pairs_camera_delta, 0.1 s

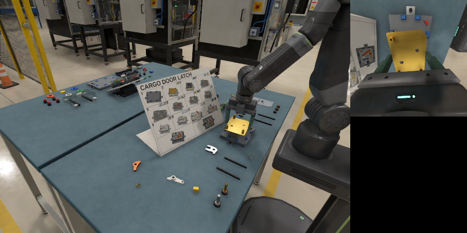R 287 33 886, -2 86 51, 86 28 -42, 92. Base. Camera 553, 2 -86 -52

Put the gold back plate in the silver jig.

position x=+21 y=-2 z=+26 rotation rx=-0.2 ry=+4.7 rz=+2.8 grip=-10 | base forward=+0 left=+0 turn_left=+0.0
